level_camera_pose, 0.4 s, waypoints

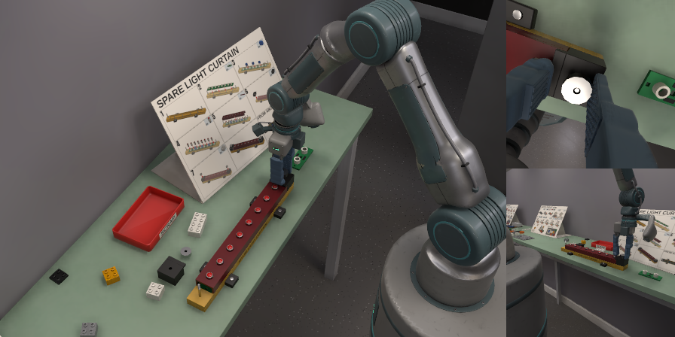R 80 1210 1189, 0 100 0, 44 0 90, 36. Base. Camera 1276, 0 71 70, 100 0 0
R520802547500600500544500590036 B500500500

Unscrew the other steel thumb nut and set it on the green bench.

R520803547500600500543500590000
